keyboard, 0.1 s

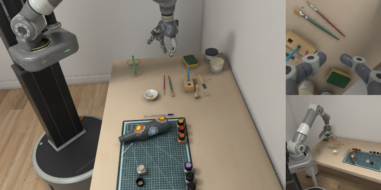R 67 702 1166, -2 100 1, -58 -2 81, 24, tips 0 -25 176, 30 124 157, 0 22 178, -30 124 157. Camera 893, -6 65 76, 100 9 0

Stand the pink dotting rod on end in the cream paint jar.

> d20 f1 s8 q2 x1
